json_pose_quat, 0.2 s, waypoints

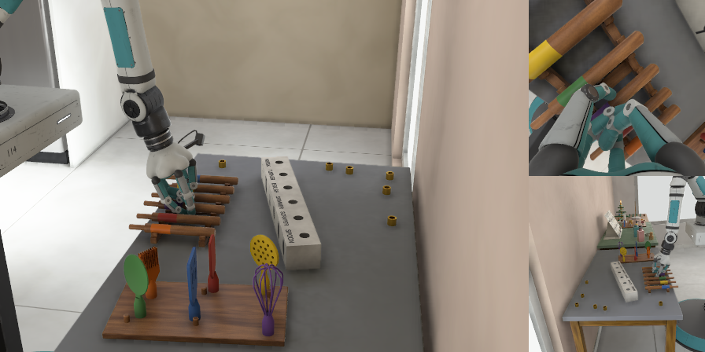R 388 224 27, 34 3 -94, 8 -100 0, 16, tips 0 -16 145, -20 7 93, 9 14 151, -9 12 150, 13 4 121. Base. Camera 851 -982 669, -21 89 -41, 97 23 0
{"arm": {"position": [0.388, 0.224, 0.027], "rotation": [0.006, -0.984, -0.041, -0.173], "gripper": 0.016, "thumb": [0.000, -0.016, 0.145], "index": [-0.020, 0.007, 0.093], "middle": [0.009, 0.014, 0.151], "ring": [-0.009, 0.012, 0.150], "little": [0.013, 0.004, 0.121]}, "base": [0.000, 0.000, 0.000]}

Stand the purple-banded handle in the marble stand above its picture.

{"arm": {"position": [0.389, 0.225, 0.041], "gripper": 0.002, "thumb": [0.000, -0.007, 0.140], "middle": [0.008, 0.007, 0.148], "ring": [-0.007, 0.008, 0.148], "little": [0.015, 0.005, 0.119]}}
